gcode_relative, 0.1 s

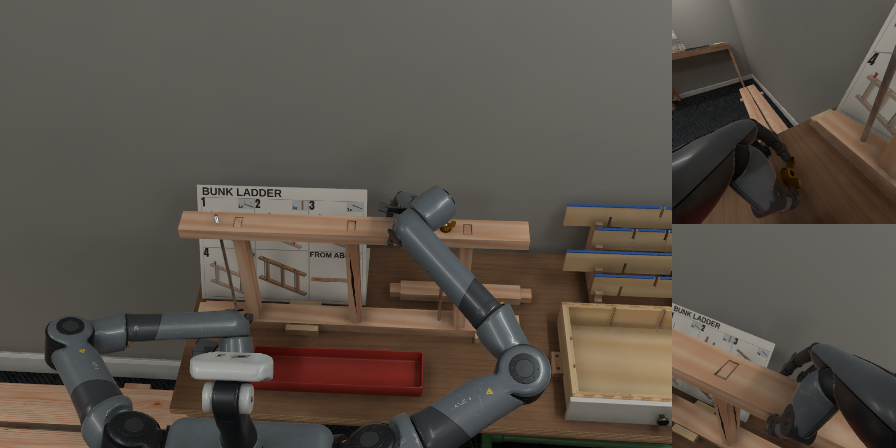R 639 -222 351, 0 35 -94, 100 -2 -1, 32, tips 16 15 123, 27 81 125, 6 45 64, -14 43 57. L 510 183 28, 43 -11 -90, -14 -99 5, 21, tips 15 -20 123, 26 -70 125, 6 -44 69, -13 -41 61. Base. Camera -588 -267 1692, 68 9 -73, 8 -100 -5

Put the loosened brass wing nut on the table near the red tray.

T1 G91 G1 X0.0 Y0.0 Z0.0 A0.0 B0.0 C0.0 S16.3
T2 G91 G1 X0.3 Y0.5 Z-0.7 A-0.6 B-2.8 C2.6 S6.2
